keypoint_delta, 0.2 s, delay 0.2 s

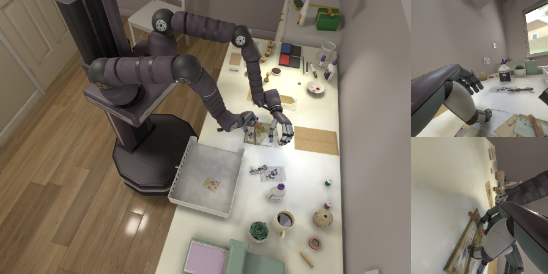R 249 1115 788, 61 78 -10, 18 -1 98, 26, tips 15 12 140, 15 71 141, 7 35 80, -9 32 70, -22 32 63. L 354 1097 704, -18 60 -78, -49 63 60, 50, tips 15 -10 140, 21 -75 141, 4 -75 141, -12 -75 136, -28 -77 121. Camera 1131, 0 83 55, 100 0 0

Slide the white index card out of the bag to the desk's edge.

R499506499502501513497502487t501510499i501489497m500500496r500500496l500500498 L538503500499503503503497498t497502499i500500500m500500500r500500500l500500500
